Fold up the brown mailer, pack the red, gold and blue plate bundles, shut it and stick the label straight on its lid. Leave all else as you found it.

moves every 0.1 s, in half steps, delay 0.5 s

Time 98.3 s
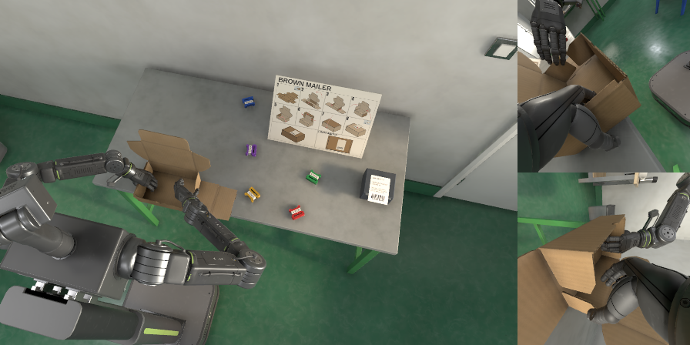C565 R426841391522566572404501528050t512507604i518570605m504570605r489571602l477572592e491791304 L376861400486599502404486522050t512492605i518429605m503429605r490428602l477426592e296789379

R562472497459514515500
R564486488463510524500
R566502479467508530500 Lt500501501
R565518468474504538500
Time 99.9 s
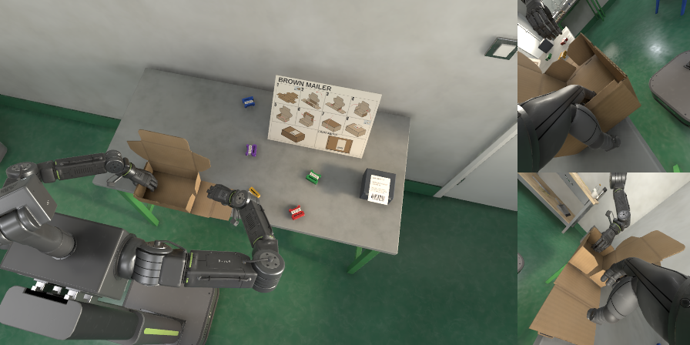C565 R459843375478595521412471538050t512507604i518570605m504570605r489571602l477572592e502772296 L376861400486599502404486522051t512493605i518430605m503429605r490428602l477426592e296789379

hold
hold
Li498496500
hold
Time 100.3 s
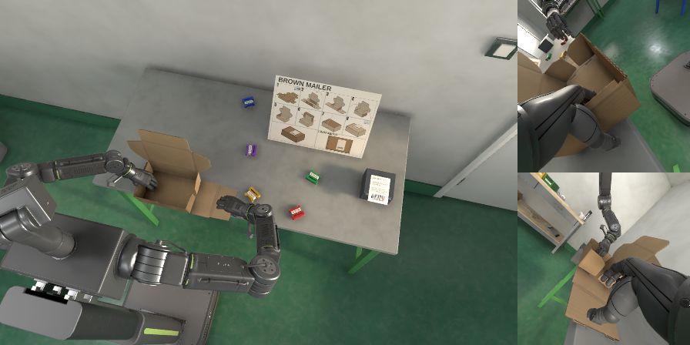C565 R464851368455587522421450535050t512507604i518570605m504570605r489571602l477572592e497782295 L376861400486599502404486522050t513492605i518430605m503430605r490428602l477426592e296789379

R497512500502498501500 Lt500500501
R497538500503498505500e474544510 Lm500493502
R496558502505498509500
R496566502504500511500
R487556503504500508500
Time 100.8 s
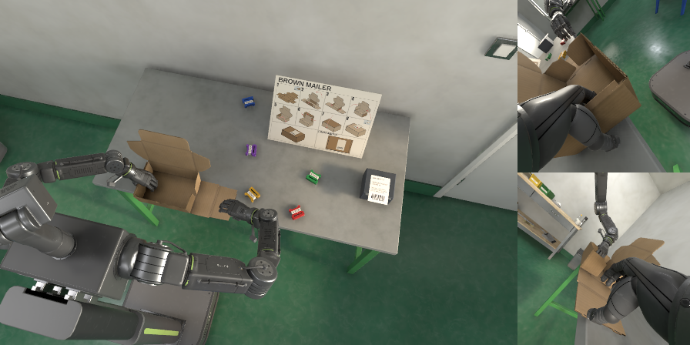C565 R465853367452585522423448535050t512507604i518570605m504570605r489571602l477572592e497783295 L376861400486599502404486522049t513492604i518430605m503430605r490428602l477426592e296789379

R476538507
R467520509 Li500497501
R458508510500500500500
R458496510
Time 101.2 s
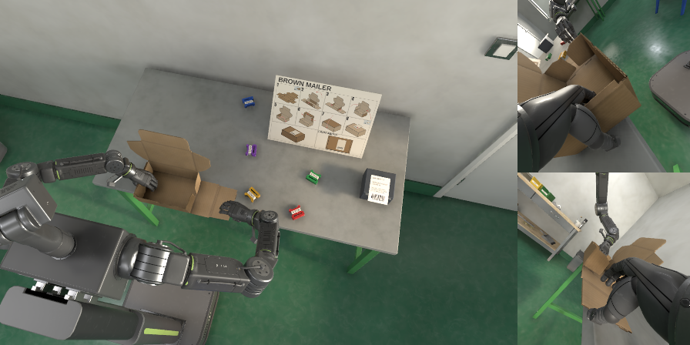C565 R464860367449583523424444533050t512507604i518570605m504570605r489571602l477572592e492791297 L376861400486599502404486522051t512492605i517429605m503429605r490428602l477426592e296789379

R468486507 L497518497i500497500m500493501
R476462507498500496500 Lt500495500i500500499m500499500r500505500l500503500
R482430506496500492500 Lt500493499i500502499m500502499l500506500
R475406508495498488500t500502501e549430475 Lt500492500i500503500m500503500r500505500l500506499
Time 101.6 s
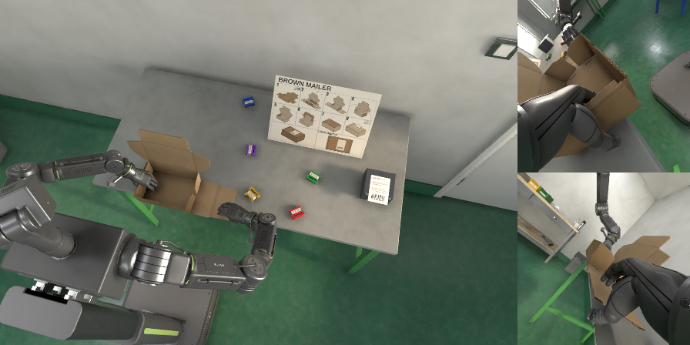C565 R460864368447581524426442533050t512507604i518570605m504570605r489571602l477572592e488795299 L376861400486599502403486522050t512492605i517429606m503429606r490428602l477426592e296789379

R464394509493496484500e551420482 L496516499m500503500r500503500
R449394512491494482500t501503501e546422494 Lt500496500
R435400514492492481500e536432506
R424406517492492481500t500503500 Lt500500499i500502500
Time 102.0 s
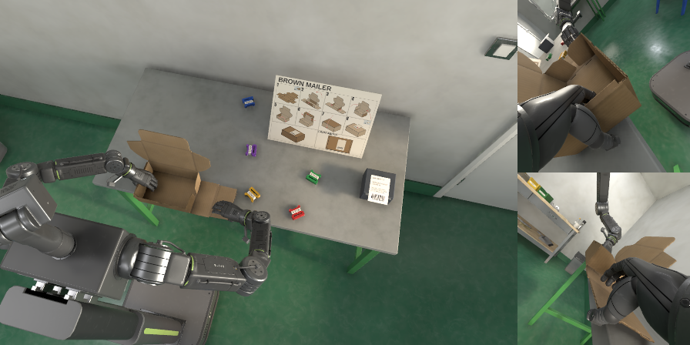C565 R456861369448582523425443533052t512506604i518570605m504570605r489571602l477572592e489794298 L376861400486599502403486522048t513491605i517429605m504430605r490431602l477428592e296789379

R415414521493494484500t500503500 Lt500502500i500501500m500499500
R410422524494494485500 Lt500503500
R405430528494494485500 Lt500503501i500500501
R398444527494494485500t500503500
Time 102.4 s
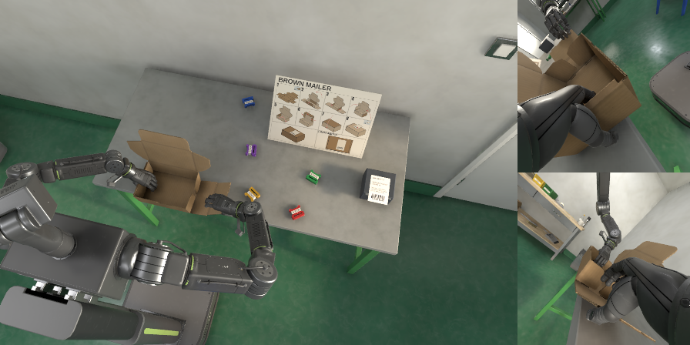C565 R449844371457588518418453533051t513507605i518570605m504570605r489571602l477572592e498780295 L376861400487599502403487522042t513485604i517429605m504433605r490435602l477433591e296789379

R392462528494494485500 Lt500502500
R386484528494494485500
R386504528496494483500
R393526526494492482500 Li500499500m500499500
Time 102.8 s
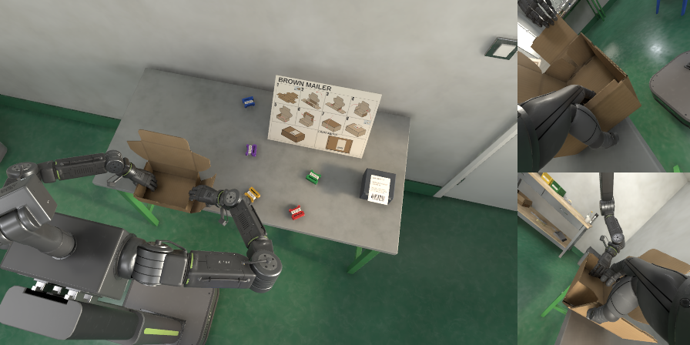C565 R436831374465593513413463532050t513508605i518570605m504570605r489571602l477572592e500776300 L376861400486599502403486522045t513488604i517429605m504433605r490435602l477433591e296789379

R406546523494492482500
R422564519496494483500
R440574513496496483500e452542552
R460566508497498487500e464530535
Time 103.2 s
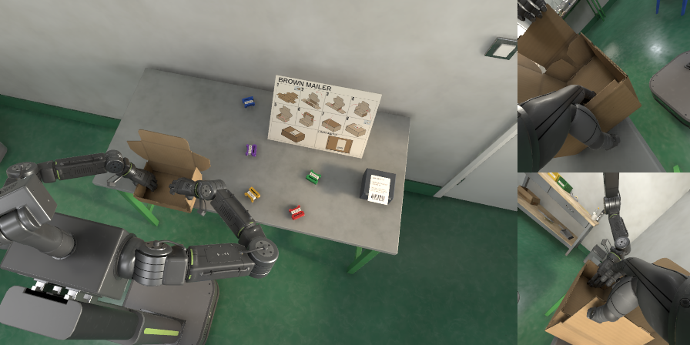C565 R421827378472595509409470530049t513509605i518570605m504570605r489571602l477572592e498779309 L376861400486599502403486522047t513491604i517429605m504432605r490435602l477433591e296789379

R478544505
hold
hold
hold
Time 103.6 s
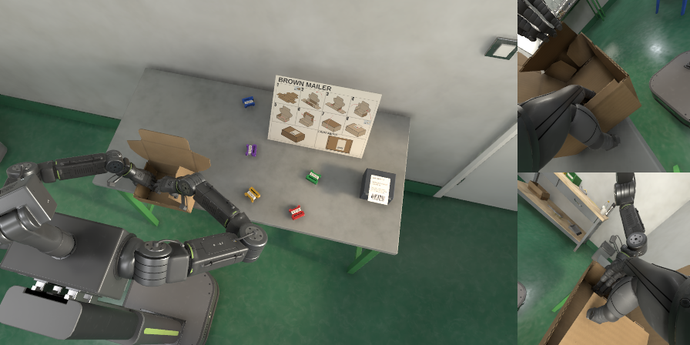C565 R406836381482598505405481527050t513507605i518570605m504570605r489571602l477572592e488789323 L376861400486599502403486522048t513491604i517429604m504432605r490434602l477433591e296789379

Rt500501499
hold
R513482497500502503500
R535450495502504507500t500499500
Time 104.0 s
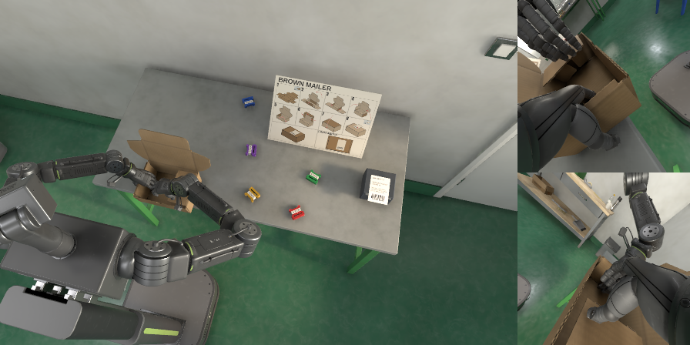C565 R403841382485599504405485526049t513509605i518570605m504570605r489571602l477572592e485791326 L376861400486599502403486522048t513491604i517429604m504432605r490434602l477433591e296789379

R562420491504506511500
R583408488506506515500
R600418486504508517500
R615438486504508517500
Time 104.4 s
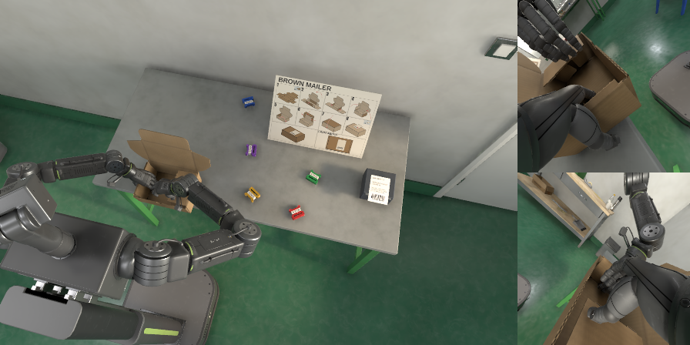C565 R404841382485599504405485527048t513510604i518570605m504570605r489571602l477572592e486791326 L376861400486599502403486522048t513491604i517429604m504432605r490434602l477433591e296789379

R628460486504510517500
R635474487506510515500
R639488488506510515500
R639498485507510514500
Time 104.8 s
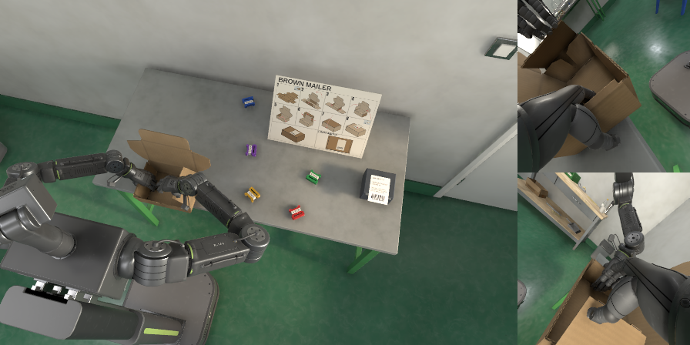C565 R413830381480598507407479529049t513508604i518570605m504570605r489571602l477572592e492785321 L376861400486599502403486522048t513491604i517429604m504432605r490434602l477433591e296789379

R635512487507508514500
R627526488507508514500
R602548493505506512500
R562572500505504512500e489532501
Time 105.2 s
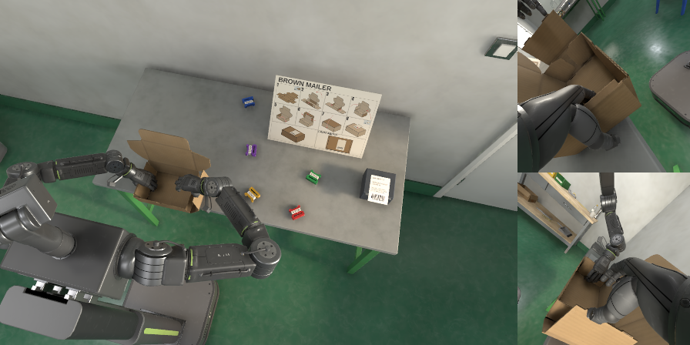C565 R435823378471595511411469533050t513508604i518570605m504570605r489571602l477572592e501773304 L376861400486599502403486522048t513491604i517429604m504432605r490434602l477433591e296789379

R516584508504502511500
R476584517505500509500
R445566522504498508500
R428544524505498507500
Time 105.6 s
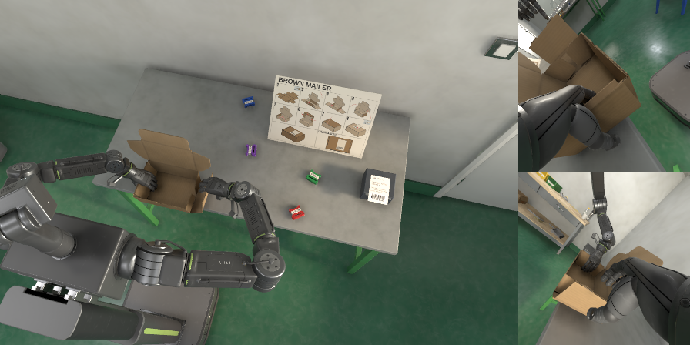C565 R455827377464592516415461536050t513508604i518570605m504570605r489571602l477572592e503770297 L376861400486599502403486522048t513491604i517429604m504432605r490434602l477433591e296789379

R420526525503496505500
R414514525503496505500
R414510525502494507500
R416508527504494508500e475534537
